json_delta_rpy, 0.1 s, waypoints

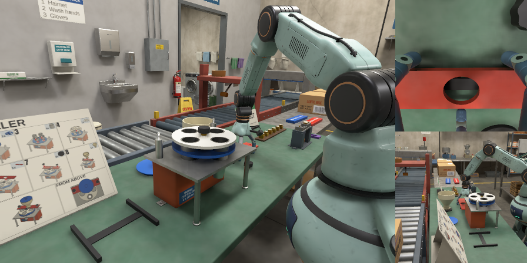R 344 -425 23, 0 1 -100, 72 70 0, 121, tips 0 -68 147, 60 34 147, -60 35 147. Base. Camera 101 548 426, 41 -86 -30, -90 -44 2

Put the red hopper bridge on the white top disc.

{"arm": {"position": {"x": 0.0, "y": 0.0, "z": 0.1}, "rotation": {"roll": -0.7, "pitch": -0.1, "yaw": 0.3}, "grip": 0.73, "thumb": {"thumb_x": 0.0, "thumb_y": 7.7, "thumb_z": -0.1}, "index": {"index_x": -10.3, "index_y": -4.9, "index_z": -0.1}, "middle": {"middle_x": 9.8, "middle_y": -5.9, "middle_z": -0.1}}, "base": {"forward": -0.1, "left": 0.0, "turn_left": 0.0}}
